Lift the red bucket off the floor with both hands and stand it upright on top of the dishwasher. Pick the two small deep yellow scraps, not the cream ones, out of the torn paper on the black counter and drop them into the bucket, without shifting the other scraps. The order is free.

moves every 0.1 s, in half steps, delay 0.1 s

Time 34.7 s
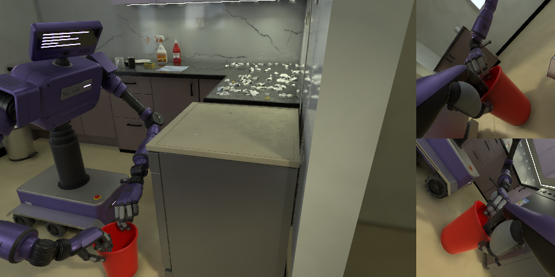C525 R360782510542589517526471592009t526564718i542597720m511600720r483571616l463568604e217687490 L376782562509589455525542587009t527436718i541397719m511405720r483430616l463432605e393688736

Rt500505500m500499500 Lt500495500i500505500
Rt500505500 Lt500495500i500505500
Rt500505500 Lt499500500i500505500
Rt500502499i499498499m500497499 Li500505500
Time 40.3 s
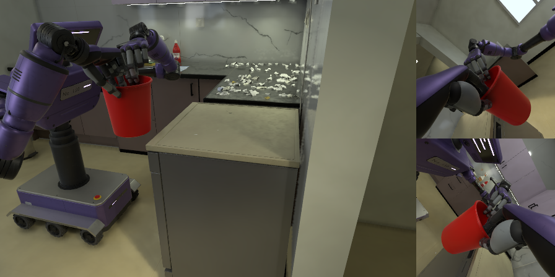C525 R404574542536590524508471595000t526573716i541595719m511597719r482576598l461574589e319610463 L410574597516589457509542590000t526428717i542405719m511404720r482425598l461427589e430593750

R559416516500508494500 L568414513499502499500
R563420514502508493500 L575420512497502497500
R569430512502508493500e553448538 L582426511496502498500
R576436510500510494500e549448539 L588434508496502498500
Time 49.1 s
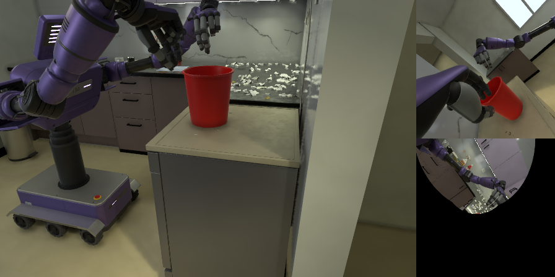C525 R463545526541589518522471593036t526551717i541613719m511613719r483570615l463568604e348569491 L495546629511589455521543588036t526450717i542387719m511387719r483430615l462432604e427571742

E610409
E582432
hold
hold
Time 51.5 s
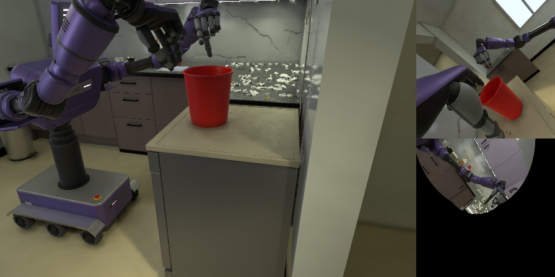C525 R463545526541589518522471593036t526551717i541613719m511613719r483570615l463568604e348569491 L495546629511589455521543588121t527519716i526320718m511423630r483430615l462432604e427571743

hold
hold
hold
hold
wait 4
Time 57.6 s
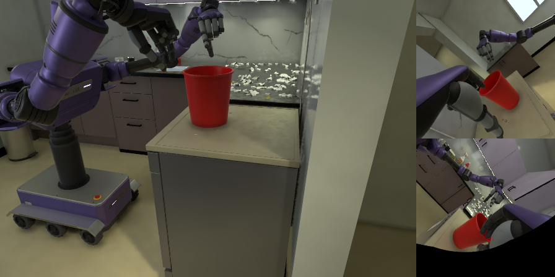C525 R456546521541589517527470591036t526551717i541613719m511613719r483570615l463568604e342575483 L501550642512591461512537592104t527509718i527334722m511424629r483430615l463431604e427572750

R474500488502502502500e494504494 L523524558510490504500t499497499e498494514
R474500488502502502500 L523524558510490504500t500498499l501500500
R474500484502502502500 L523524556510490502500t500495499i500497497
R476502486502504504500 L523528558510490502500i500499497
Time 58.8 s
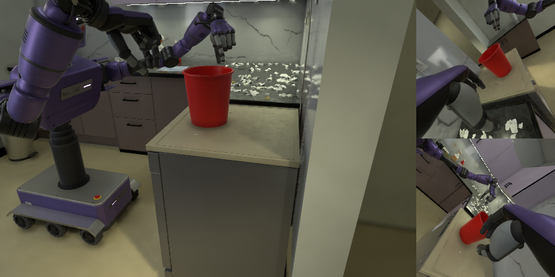C525 R441548512540590517535468588036t526551717i541613719m511613719r483570615l463568604e331583472 L518570681511598481487520597086t526495718i526340720m511424630r483430615l463432604e425575769

R476504490502504504500 L519530558508490500500t500496500i500503500
R476504490502502502500 L519530558508490500500t500495500i500503500
R476506488502502502500 L517530558508490500500t500495500
R476508488502504502500 L517530556508488500500t500495500i500503500
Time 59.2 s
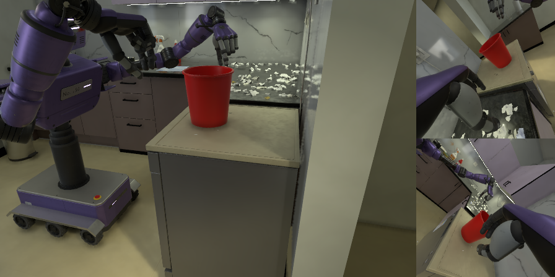C525 R436549510539590517538467586036t526551717i541613719m511613719r483570615l463568604e328585469 L523577694512599487480515597077t526489718i526347720m511424630r483430616l463431604e423578775

R478506490 L519532558508488500500t500495500i500507500
R476506492502502502500 L517530558506490500500t500495500i500504500e498506508
R476508490502502504500 L517530558506490498500t500496500i500506500
R474508488502504504500 L517526560506488498500t500496500
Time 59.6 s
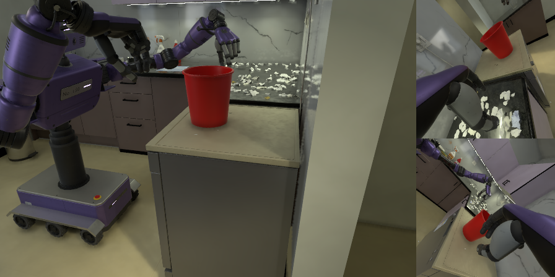C525 R432552507539591516541467585036t526551717i541613719m511613719r483570615l463568604e323589465 L527585707512599493471510595068t527483718i526353720m511424630r483430616l463431604e422580782

R476508490 L517526558506488498500t500496500i500504500
R476510490502502502500 L519528560504488500500t500496500i500505500
R474512490502504502500 L519528560504488498500t500492500
R474512490502504502500 L517528560506488498500t500496500i500505500
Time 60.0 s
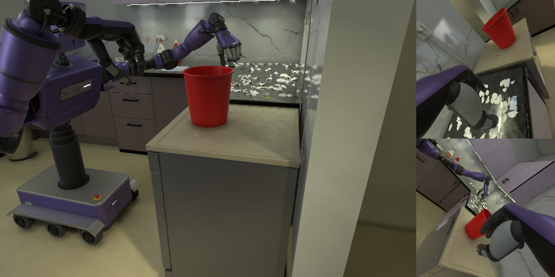C525 R427554505538591516544466583036t526551717i541613719m511613719r483570615l463568604e318592462 L532591720513599498463507593060t527478718i526359720m511424630r483430616l463431604e420583788

R474510490502502502500 L517524560506486498500t500493500i500505500e498506506
R474512490502502504500e486514492 L519522560504486498500t500497500i500506500e496504506
R474516490502504504500 L519524562504486496500t500494500i500506500
R472514492504504502500 L519524560504488496500t500497500i500506496
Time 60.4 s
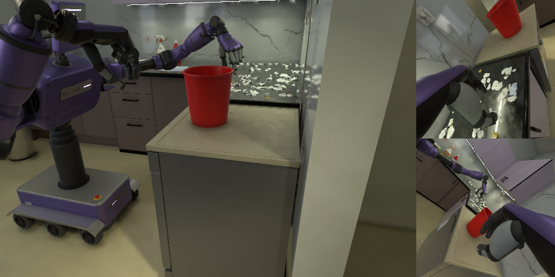C525 R422558502538591516548466581036t526551717i541613719m511613719r483570615l463568605e312595459 L537597734513599503453504588050t527471718i526366720m511424630r483430616l463431604e417585794

R472516490504504502500 L519524560504486496500t500495497i500506492
R470518488502504504500 L519524558502486498500i500505491
R470520490502504504500 L519528560502486496500t500495494i500504491
R468522492502504502500 L519530558502488496500t501493490i501504492
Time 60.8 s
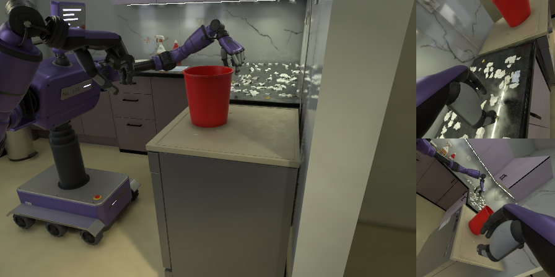C525 R416562500537591516551466579036t526551717i541613719m511613719r483570615l463568604e305599455 L542603747514599506445502583040t527465715i527374710m511424630r483430616l463431604e415588799

R466524490504504502500 L517530550504488496500t500495490i501504491
R468524488504504504500 L514528538504490498500t500496489i501504492
R472522490502504504500 L510528528502494498500t500497492i501504495e504508492
R476518494502502504500 L506526518502496498500t501497493i501504498
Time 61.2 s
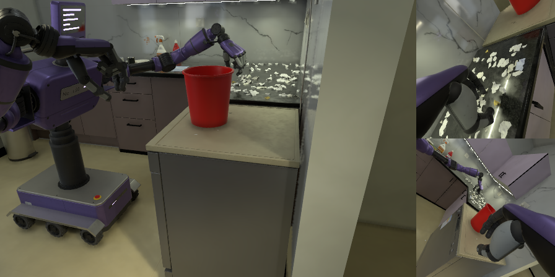C525 R410567498537591516555465576036t526551717i541613719m511613719r483570615l463568605e295604452 L546610757514599508438502579029t527457701i528380699m511424630r483430616l463431604e414590802

R480512494 L500518508t501497496
R488506496502500502500 L498508498
Lt501497500
L496498502500500498500t500499502i500503499m500500499r500500499
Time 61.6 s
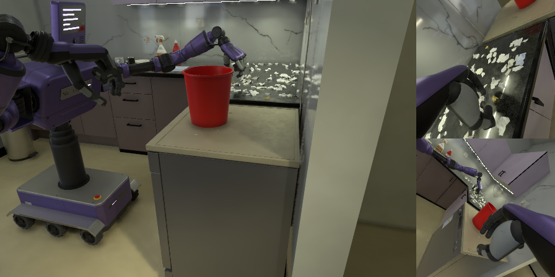C525 R407570497536592517556464575036t526551717i541613719m511613719r483570615l463568605e292606451 L546614759514599510437501578025t528455696i529383698m511424630r483430616l463431604e413592804

Lt501499500i500501500m501500500r499500500
R498498500 Lt500499499i500503499m500500499r500500499l500500499
Li500499500m500500501r500500501l500500501
Li500499500l500500501
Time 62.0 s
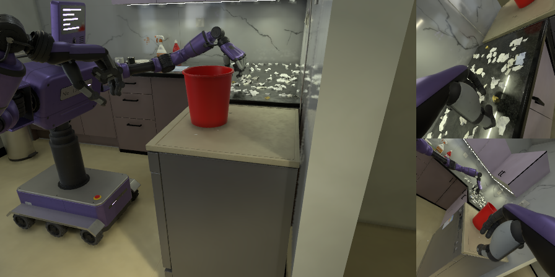C525 R407570497536592517556465575036t526551717i541613719m511613719r483570615l463568605e293605451 L546614759515598510437502578022t529453696i529385697m511424629r483430615l463431604e412592804

R498500500 L498498500
L498498500l501500500
L498498498r500500499
R498498500
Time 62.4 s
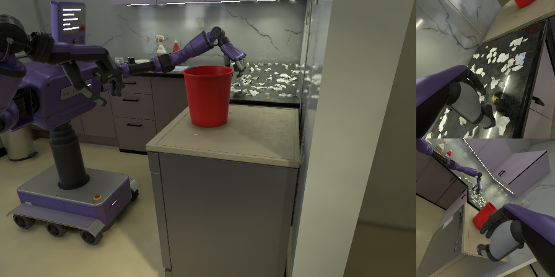C525 R407570497536592517556465575036t526551717i541613719m511613719r483570615l463568605e292606451 L547614759515598509437502578022t529453696i529384698m511424630r483430616l463432605e413592804

hold
hold
L492514488
L490530476
L492540480
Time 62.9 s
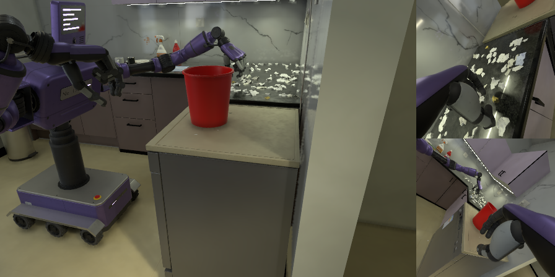C525 R407570497536592517556465575036t526551717i541613719m511613719r483570615l463568605e293606451 L546616757515598509437502578022t529453696i529384698m511424630r483430616l463432605e412595805

L496538492
L496532500
L498524502
L498514502
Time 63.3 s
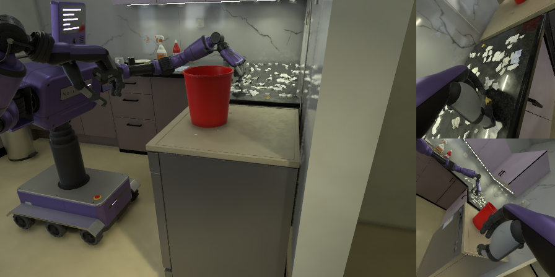C525 R407570497536592517556465575036t526551717i541613719m511613719r483570615l463568605e293605451 L546623755515598510437502578022t529453695i529384697m511424630r483430616l463432605e411599807

hold
L498514500t501500501
Li500502500m500500499r500500499l500500499
L496512500t501496500i501505499m500500495r500499495l500500496
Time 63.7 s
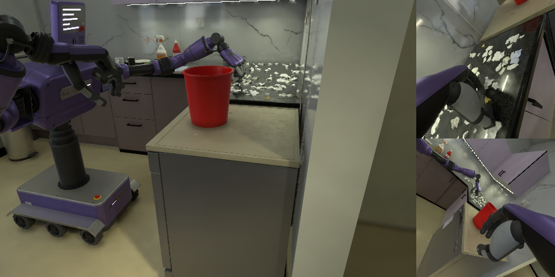C525 R407570496536592517556465575036t526551717i541613719m511613719r483570615l463568605e292606451 L546623755515598509437502578022t528453695i529384697m511424630r483430616l463432605e411599807

L494504502t501493499i501509498m500501494r500500495l501499495
L494496504t501490498i501510497m500501494r500500495l502499496
Lt502485497i502514496m500500494r500500495l501499496
Lt502487497i502512496m500500494r500499495l501499496
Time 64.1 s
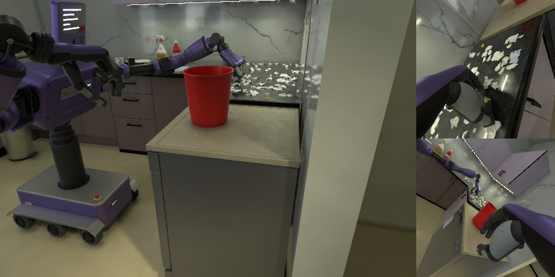C525 R407570497536592517556465575036t526551717i541613719m511613719r483570615l463568605e293606451 L545624756514598510437502578008t529444693i531394694m511425623r483430610l463431599e411599807

L496498500t501490498i501510498m500500495r500499495l500499496
L496506500t500496500i500504501m500500495r500499495l500499496
Lt500499501i500501502m500500495r499499495l500499496
Lt499502502i499499503m500499495r499499495l500499496
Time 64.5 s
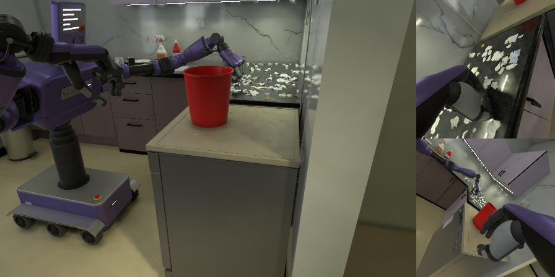C525 R407570497536592517556465575036t526551717i541613719m511613719r483570615l463568605e293606451 L545624756515598510437502578000t530432691i532405693m511425615r483429603l462429593e411599808

L498498502t499503503i499497504m500499496r499499496l500499496
Lm500497498r500498498l500499498
Li500499502m500498502r500497501l501500501
Lt499502502i499497503m500500507r500499505l501502505
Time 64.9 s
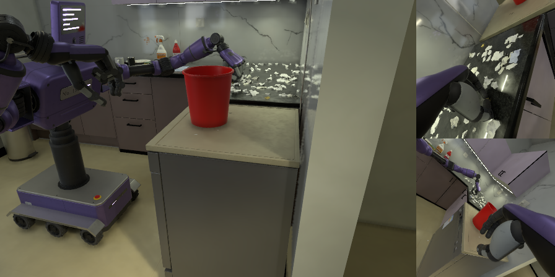C525 R407570497536592517556465575036t526551717i541613719m511613719r483570615l463568605e293606451 L545624756515598509437502578000t530434694i532404695m511422610r483427599l462427589e411599807

Li499498502m500501511r500502509l502503508
Lt500497500i500502501
Lt501492497i501507498m500500502r500500502l501500502
Lt502487495i502511495m500499495r499499496l500499497
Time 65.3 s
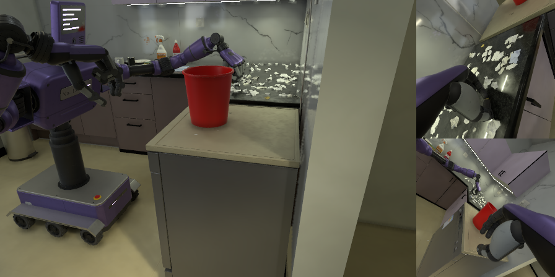C525 R407570497536592517556465575036t526551717i541613719m511613719r483570615l463568605e293606451 L545623755515598509437502578000t530433695i532405696m512423621r483428608l463431597e411599807

Lt501489496i502511496m500500495l501499496
Lm500500495r500499495l501499496
Lt501490496m500499495r500499495l500499496
Lt501489496i502510496
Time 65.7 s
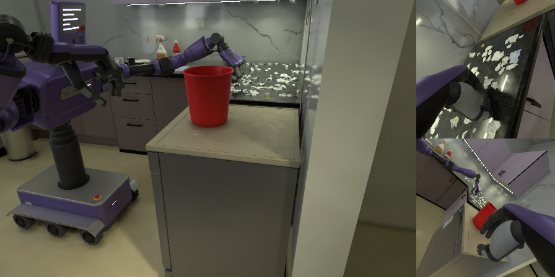C525 R407570497536592517556465575036t526551717i541613719m511613719r483570615l463568605e293606451 L545623755515598509437502578000t530430694i532408696m512423614r483427602l463429593e411599807

Lt501488495i502511495m500499497r499498497l500498498
Ll500498498
Lm499499498r500498498
Lr500499499
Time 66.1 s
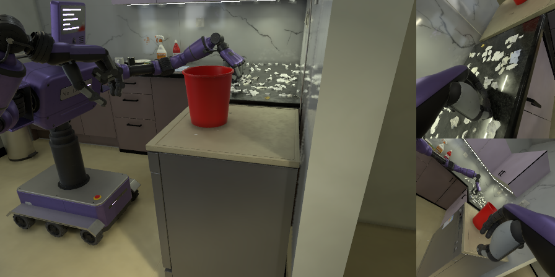C525 R407570497536592517556465575036t526551717i541613719m511613719r483570615l463568605e293606451 L545623755515598509437502578000t529430694i533408696m512422611r482425599l461427589e411599807

hold
L498502502
L498500502
L498494502
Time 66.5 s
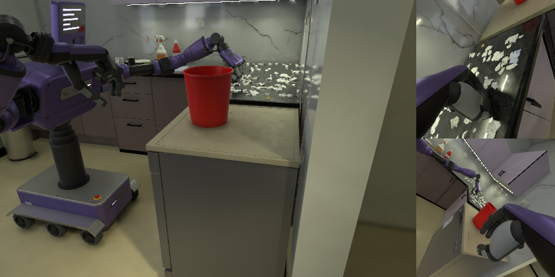C525 R407570497536592517556465575036t526551717i541613719m511613719r483570615l463568605e293606451 L545623755515598510437502578000t529430694i533408696m511421609r483425598l461427589e411599807

L498488502
L498478502
L496468500
L496458500
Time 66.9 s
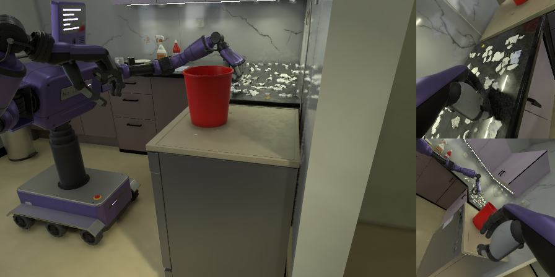C525 R407570497536592517556465575036t526551717i541613719m511613719r483570615l463568605e293606451 L545621756515598510437502578000t529430694i533408696m511421609r483425598l461427589e412597806

L498448500e520468462
L498448500e520464462
L496466500
hold
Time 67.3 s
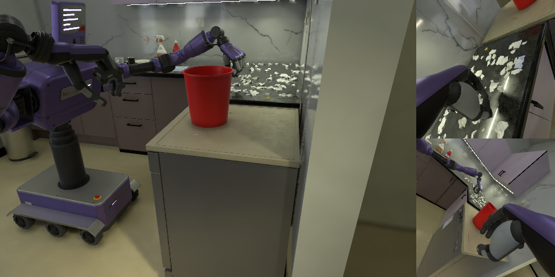C525 R407570496536592516556465575036t526551717i541613719m511613719r483570615l463568605e293605451 L545610755514599509437502578000t529430694i533408696m511421609r483425598l461427589e413591803

hold
hold
Lt502489496
Lt502493498i501506498r499499499
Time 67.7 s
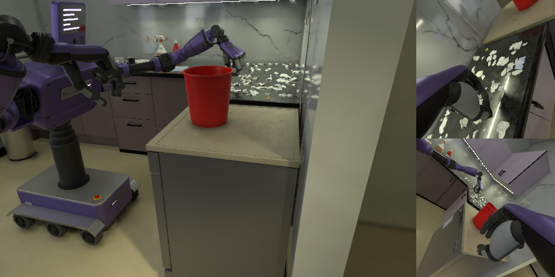C525 R407570497536592517556465575036t526551717i541613719m511613719r483570615l463568605e293606451 L545611756515598510437502578000t529430694i533408696m511421609r483425598l461427589e413591804

L498496502t501496499i500504499
L498496502
Lt501495498i500505498
hold
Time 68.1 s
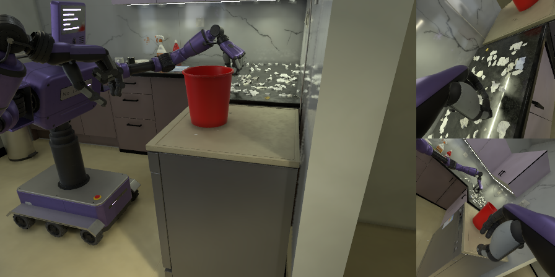C525 R407570497536592517556465575036t526551717i541613719m511613719r483570615l463568605e293606451 L545610756515598509437502578000t528430695i532407697m511421609r482425598l461426589e413591804

hold
hold
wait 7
L496486494
L494472486
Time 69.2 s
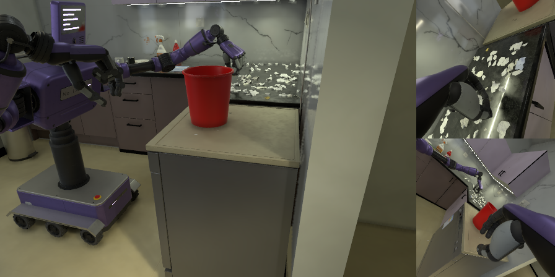C525 R407570497536592517556465575036t526551717i541613719m511613719r483570615l463568605e293606451 L545610756515598510437502578000t528430695i532408697m511421609r482425598l461426589e413590803

L490454474t502494498i501506497
L486442462
L483434444
L479430426t502492497i501508496
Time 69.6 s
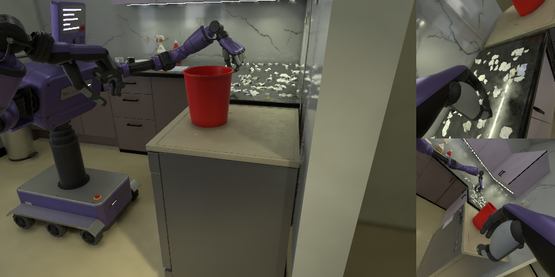C525 R407570497536592516556465575036t526551717i541613719m511613719r483570615l463568605e293606451 L543600749515599509437502578000t528430695i532408697m511421609r482425598l461426589e415585799

L475436412498500498500t502491496i502509495
L473446408496498498500t502489496i502511495e519482452
L473454406494500498500t502488495i502512494e519486452
L473456404494500498500t503487494i503513493e519488450
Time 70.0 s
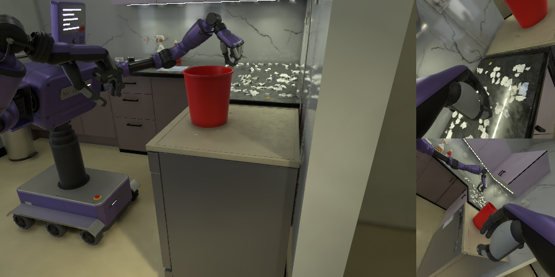C525 R407570497536592517556465575036t526551717i541613719m511613719r483570615l463568605e293606451 L538587730515599507436504577000t528429695i532408698m511421609r482425598l461426589e418580792

L471456404494500498500t503486494i503514493e521488446
L471456404496500498500e521488440
L471454404494502498500e519488440
L471454404494502498500e517482440
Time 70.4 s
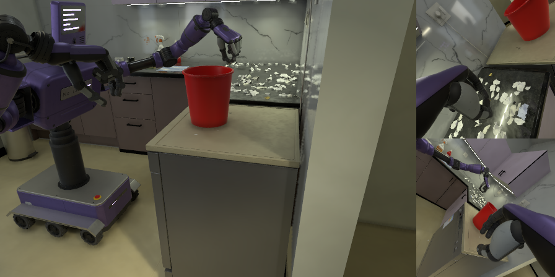C525 R407570497536592517556465575036t526551717i541613719m511613719r483570615l463568605e293606451 L532577706517598504436508576000t529429696i533408698m511421609r482425598l461426589e420576784

L473456404494500498500
L473458404494500498500
L471458404494500496500
L471458404494500496500
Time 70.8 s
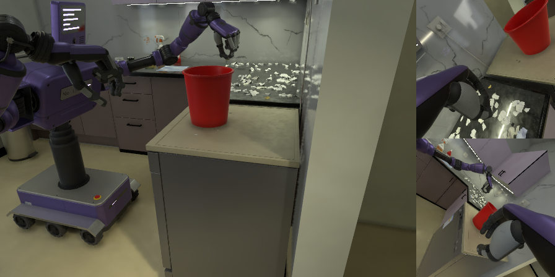C525 R407570497536592516556465575036t526551717i541613719m511613719r483570615l463568605e293606451 L527568685518598501436511576000t529429696i533408698m511421609r482425598l461426589e423571773

L471456404494500496500
Re518506506 L471454404494500496500e509476430
R496498500500500500500 L471456404494500496500e505474432
L471458406494500496500
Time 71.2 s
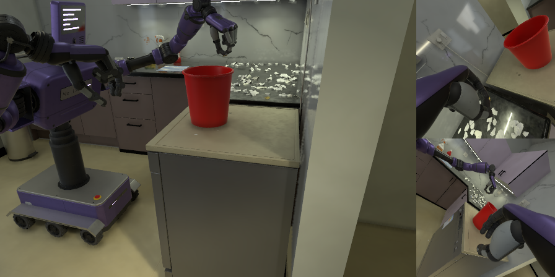C525 R407570497536592516556465575036t526551717i541613719m511613719r483570615l463568605e293606451 L523560666519598498435514575000t529429696i533408698m511421609r482425598l461426589e424564761

R498498500 L471462404494500496500
L471464402494500494500
L469468400494498494500
L469472398494498496500
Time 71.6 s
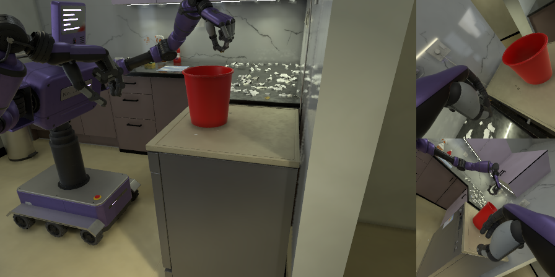C525 R407570496536592516556465575036t526551717i541613719m511613719r483570615l463568605e293606451 L517552644520598495435517574000t529429696i533408698m511421609r482425598l461426589e424559746

L471480398494500496500e497488422
L471484398e493490422
L469486398496500494500e493494418
L469490394494500494500e491500422
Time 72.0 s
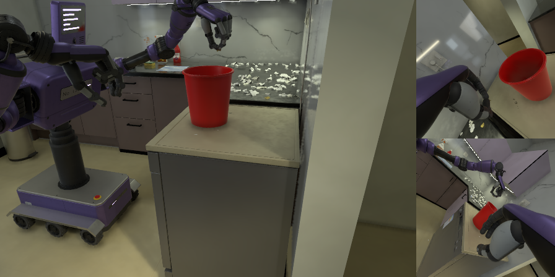C525 R407570496536592516556465575036t526551717i541613719m511613719r483570615l463568605e293605451 L511547619521598493435519573000t529429696i533408698m511421609r482425598l461426589e421553730

L469498394e489502418
L471502396e483500418
L469500396494500494500
L469502398
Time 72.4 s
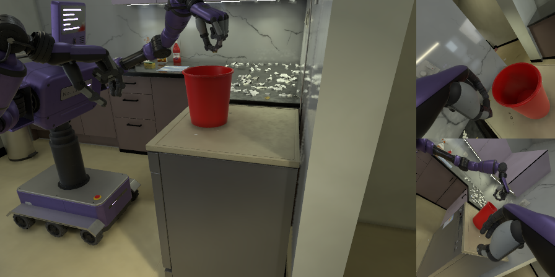C525 R407570496535592516556465575036t526551717i541613719m511613719r483570615l463568605e293606451 L506547598521597492435520573000t529429696i533408698m511421609r482425598l461426589e417550713

L473514406494498494500
L475530416
L481544436
L489548456
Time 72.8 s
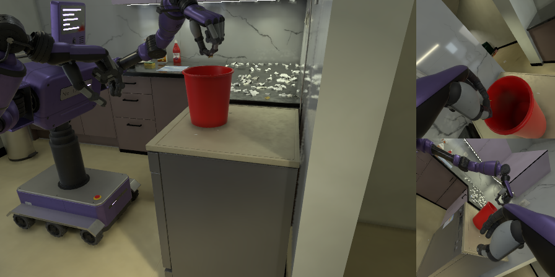C525 R407570496536592516556465575036t526551717i541613719m511613719r483570615l463568605e293606451 L500552578523597491434522572000t529429696i533408698m511421609r482425598l461426589e414552700

L492542474
L494530484
L494514494t502492495i501506495m500501505r500501503l501501503
Lt501505499i499493499m500504513r500502506l502504508
